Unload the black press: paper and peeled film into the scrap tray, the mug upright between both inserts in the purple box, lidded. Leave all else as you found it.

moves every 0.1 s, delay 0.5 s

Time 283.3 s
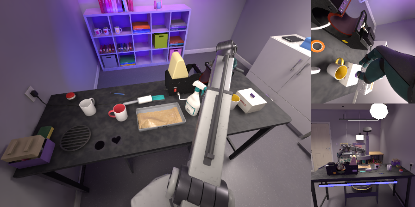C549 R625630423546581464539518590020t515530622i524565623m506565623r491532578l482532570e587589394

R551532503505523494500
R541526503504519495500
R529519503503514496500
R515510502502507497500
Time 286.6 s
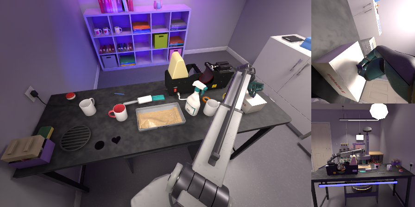C549 R674667417520587454592500540002t515539622i524557622m506555623r491531578l482532570e625621405

Rr500499496l500499496
Rr500499496l500499496
hold
Rr500499496l501500498
hold
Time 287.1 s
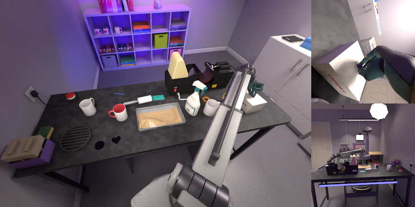C549 R674667417520587454592500540000t515541621i523557621m505555622r492530572l484531563e625621405

Rr500500496l500501499
R498492501
R498478501
R499464501r500500497
R499455500
R495451500
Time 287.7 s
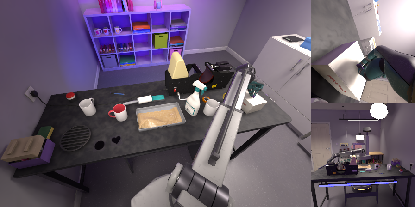C549 R674667417520587454592500540000t515540622i523556621m505555622r492528567l484530558e625621405

R490451501500499500500
R478453503501495500500
R464456503502488500500
R453459504503484499500
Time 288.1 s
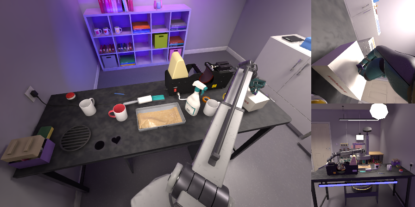C549 R674656417520587454592500540000t515540622i523556621m505555622r492529565l483531557e625609405

R447463504504483499500
R445465505504483500500
R444466504504483500500
R444467504504482499500
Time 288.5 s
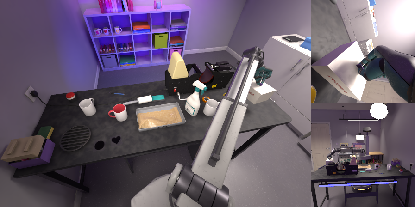C549 R667635418522587456589500545000t515540622i523556621m505555622r492529565l483531557e616591402

R444468503504482499500
R444469502505481498500
R443470502505481498500
R443470502505481498500
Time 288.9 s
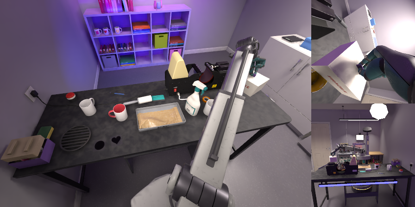C549 R646619420533589469575496566000t515540622i523556621m505555622r492529565l483531557e596579392

R442471501505481498500
R442473500506480498500
R441475499505480497500
R440477499505480497500
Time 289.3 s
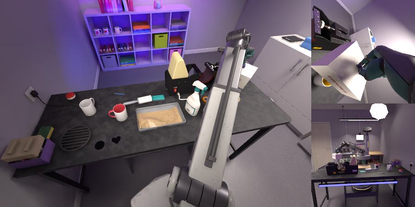C549 R622606422542589485554488583000t515540622i523556621m505555622r492529565l483531557e577570381

R440478498505479497500
R440481497504478497500
R439485496503478496500
R438489495502478496500t501516493i498492497l501500500
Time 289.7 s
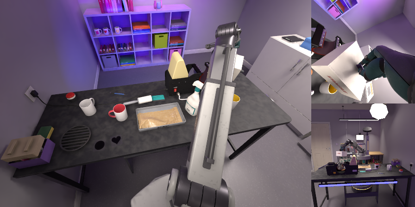C549 R598593422547588505528480594000t515540622i523556621m505555622r492529565l483531557e561564370

R437492493501477495500
R437495492500476495500
R438497491499476495500
R438500490499476495500
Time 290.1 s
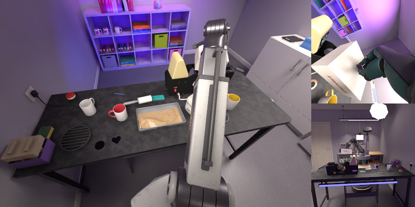C548 R574581420548584525496473596000t515540622i523556621m505555622r492529565l483531557e548557358

R438503488498476494500
R439505487498475494500
R439507486498475494500
R439509485498475495500
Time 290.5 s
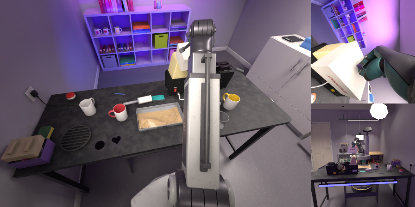C548 R546577416543580542463474589000t515540622i523556621m505555622r492528564l483531556e536557350

R441510484498475495500
R442511483498474495500
R442511482498474494500
R442512481498474494500
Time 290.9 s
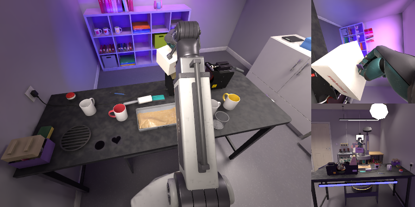C548 R520578411534577554432481571000t515540622i523556621m505555622r492528564l483531556e525558345

R443513479498474495500
R444514478498474496500
R444514477498473496500
R444514476498473496500
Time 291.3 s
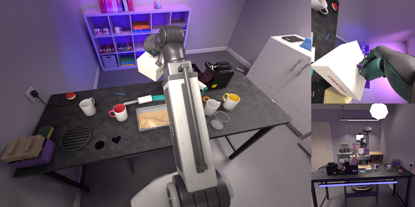C548 R494582403520575563410489542000t515540622i523556621m505555622r492528564l483531556e514559343

R445514475499473496500
R446514475499473496500
R447514474498473496500
R448514473497473496500
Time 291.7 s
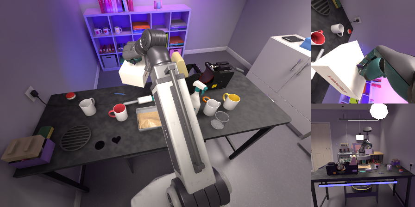C548 R469587394503575566400498506000t515540622i523556621m505555622r492528564l483531556e502562343

R448514471497473496500
R448514471497473496500
R449514471497473497500
R449514470497473497500
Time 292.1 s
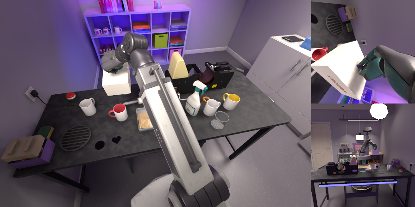C548 R445593382483576562405505468000t515540622i523556621m505555622r492528564l483531556e488564344

R449514469497474497500
R450514469496474497500
R450514468495473497500
R451514468496473497500
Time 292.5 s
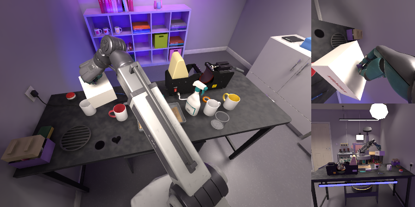C548 R422599369466580550425510434000t515540622i523556621m505555622r492528564l483531556e469565347

R450514468496474497500
R450514467496474498500
R451515466495475499500
R452515466495476499500
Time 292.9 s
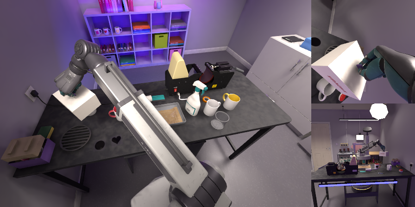C548 R400605354455583532456510411000t515540622i523556621m505555622r492528564l483531556e446568348

R453514467496476499500
R459513472496479499500
R469510478497484499500
R481505487498490499500
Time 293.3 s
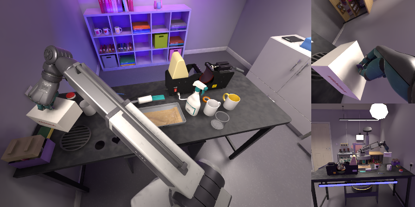C548 R379611338450586509493506400000t515540622i523556621m505555622r492528564l483531556e419572347

R493502495499496500500t501515494m500492497
hold
hold
hold
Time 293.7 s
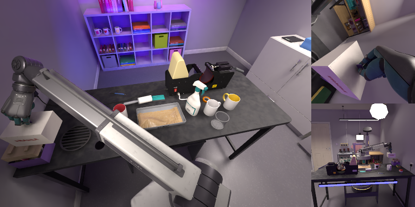C548 R360617324452587488525500403000t515540622i523556621m505555622r492528564l483531556e394577344

hold
hold
R502499502
hold
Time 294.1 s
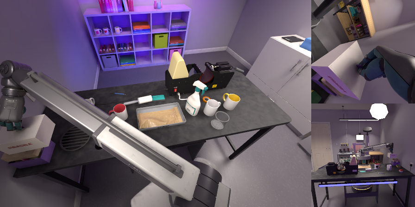C548 R357618321454587484531499405000t515540622i523556621m506555623r492528564l483531556e391578343

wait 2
B501504500
B502515500
B504528500
B505535500
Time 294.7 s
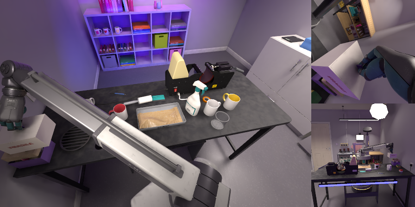C548 R357618322454587484531499405000t515540622i523556621m506555623r492528564l483531556e391578343

B504532500
B502519500
hold
hold
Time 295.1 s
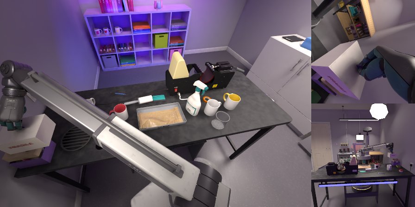C548 R354618321453587484531499405000t515540622i523556621m506555623r492528564l483531556e385578342

hold
hold
hold
hold
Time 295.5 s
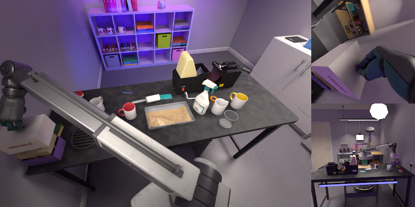C548 R357618326454587484531499405000t515540622i523556621m506555623r492528564l483531556e392577348

hold
R492507500500501501500
R483515498499502501500t502515494m500491496
R482519498499502501500
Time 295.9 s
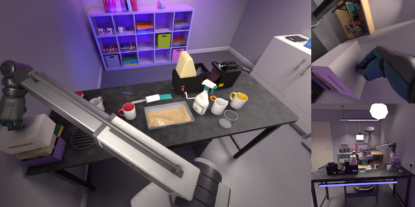C548 R357618326454587484531499405000t515540622i523556621m506555623r492528564l483531556e390578348

R487519499500502502500
R493519500
R497518501
R499518501
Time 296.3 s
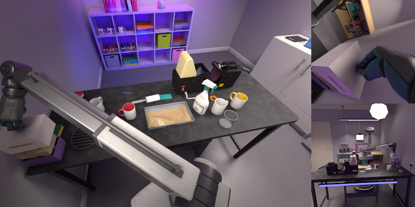C548 R355620326453587485530499405000t515540622i523556621m506555623r492528564l483531556e388581347

R501519501
R501519501
R500518501
R500518501
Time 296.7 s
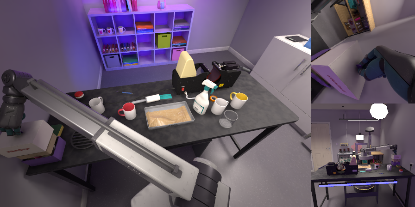C548 R349629325451586485528500404000t515540622i523556621m507554623r492528564l483531556e385588347

R501516501
R501510501i499493498m498491495
hold
hold
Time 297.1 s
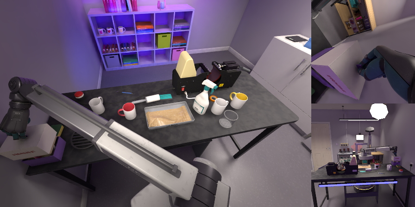C548 R349637325451586485528500404000t515540622i523556621m507554623r492528564l483531556e385596347

hold
hold
hold
hold
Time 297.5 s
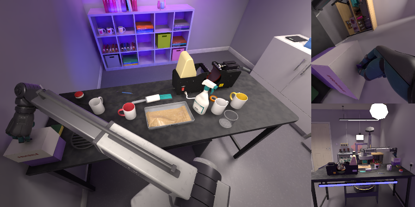C548 R349643325451586485528500404000t515540622i523556621m506554622r492528564l483531556e385600346

R500499501
hold
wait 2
R501500500501500500500m500493496
R501500500503498499500
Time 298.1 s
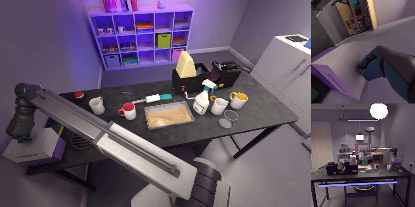C548 R349643325451586485528500404000t515540622i523556621m505554622r492528564l483531556e385600346

R501501501504497499500
R501503501
R501505501
R501505501
R501505501
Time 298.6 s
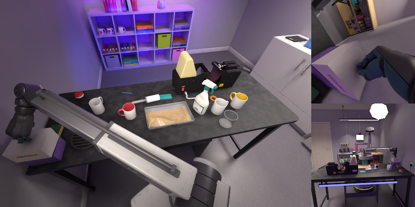C548 R349643324452587487529502404000t515540622i523556621m506554622r492528564l483531556e385599346

R501505501
R501505501
R501505501
R501505501
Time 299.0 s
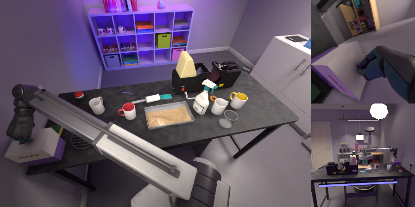C548 R349645325452587488531503405000t515540622i523556621m506554622r492528564l483531556e384600345

R500505501
R500505501
R501505501
R501505501
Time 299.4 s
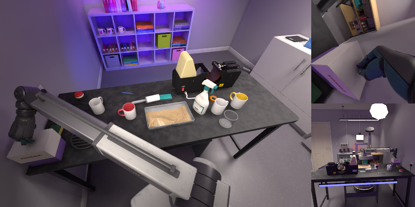C548 R349647325452587488531503405000t515540622i523556621m506554622r492528564l483531556e384602345

R501499501
hold
hold
hold
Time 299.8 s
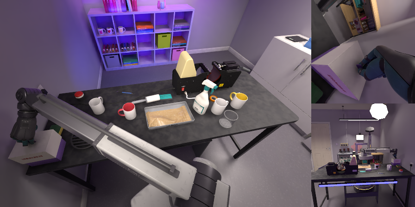C548 R349650325452587488531503405000t515540622i523556621m506554622r492528564l483531556e384604345

hold
hold
Rt501515494l500500501
Rt500507497i500497499m500496498r500500499
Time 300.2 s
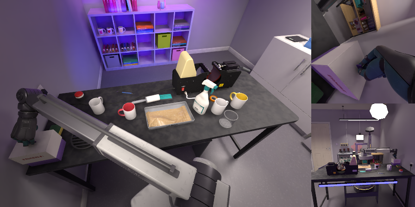C548 R349650324452587488531503405000t515540622i523556621m506554622r492528564l483531556e384604345

Rt500499500i500501500m500501500r501500500l501500500
Rr500500499l501500500
Rm500501500r499500500
R500500501t500499500i500501501m500501500r499500500
Ri500502501m500501500
Rt500494500i500506502m500505500r500500501l500500502
Rt500492499i500511501m500509500r500500505l500499505
Rt500489499i501519501m500512500r499502509l499501507
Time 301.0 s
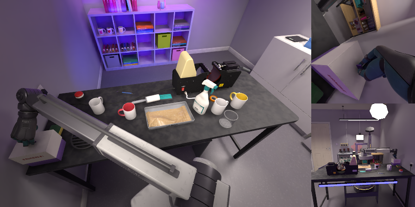C548 R349650325452587488531503405004t515538622i523557622m506556622r492528564l483531556e384604345

R501500501t500489500i501521500m500512500l499501510
Rt500488500i501523498m500512500r500501505
Rt500489500i501521496m500511500r500501503l500500505
Rt500488500i501520496m500511500r500501503l500501504
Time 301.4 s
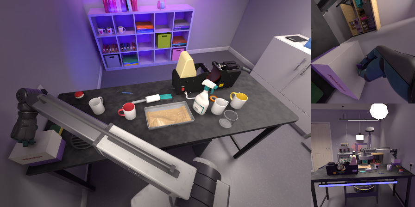C548 R349650325452587488531503405012t515533622i523561622m506561622r492528567l483530558e384604345

Rt500490500i500515497m500509500
Ri500501501r500501502
Ri500491503l500501502
Ri500488503
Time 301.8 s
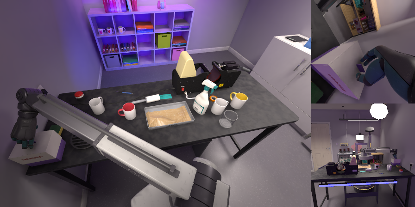C548 R349650325453587488531503405046t515520622i523585622m506576623r492530575l482531567e384604345

Ri500491502
Ri500493501
Ri501495501
R504494502i501495501
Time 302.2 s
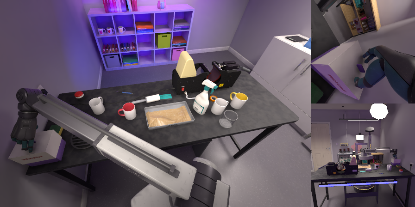C548 R349650324452587488531503405064t515510622i523593621m506584623r492532578l482532570e384604345

R509485503
R513478504i500499500
R515474505i500502499
R518471506
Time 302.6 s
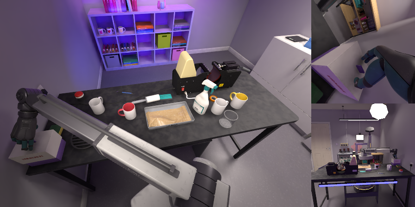C548 R349650324453587488531503405060t515510622i523586623m506585623r492532578l481532571e384604345

R522468506i500502500
R525463507
R528460507
R526465507
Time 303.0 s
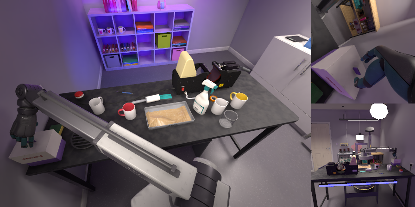C548 R354641326452587488531504405059t515510622i524583623m506585623r492532578l481532571e389597346

R520473506
R511483504
hold
R501499501
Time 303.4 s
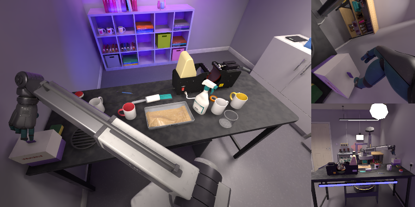C548 R364626328452587488531504405060t515510622i524585623m506585623r492532578l481532571e398584347

R501500501
hold
hold
hold
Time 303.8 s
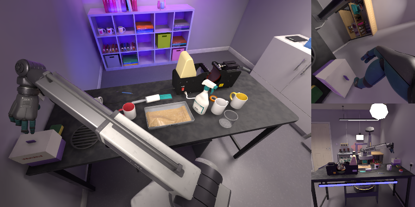C548 R369618329452587488531504405060t515510622i524585623m506585623r492532578l481532571e403577348

hold
hold
hold
hold
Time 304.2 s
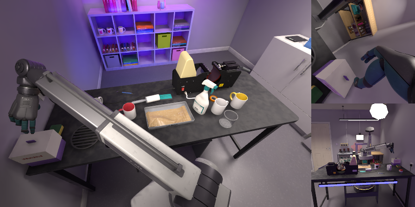C548 R369618329452587488531503405060t515510622i524585623m506585623r492532578l481532571e403578348

hold
hold
hold
hold
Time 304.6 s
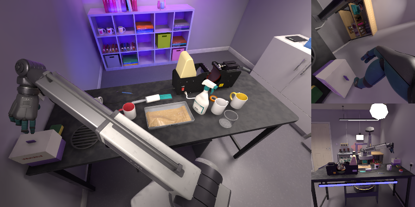C548 R369618329452587488531503405060t515510622i524585623m506585623r492532578l481532571e403578348

done
